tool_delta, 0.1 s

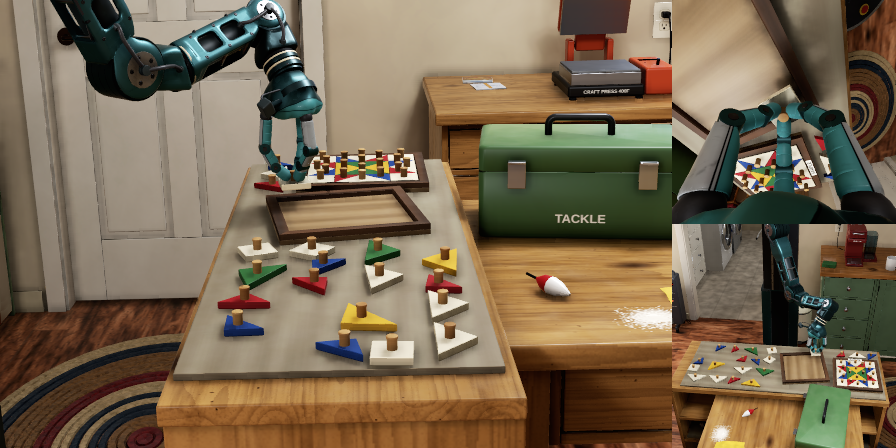R -82 432 1746, 0 100 0, -62 0 79, 8, tips 0 -13 152, 10 6 152, -10 6 152. Base. Camera 1407, -1 29 96, 100 3 0

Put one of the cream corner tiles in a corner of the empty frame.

R499504501499500499492t500505498i493496496m507496496 B500500500
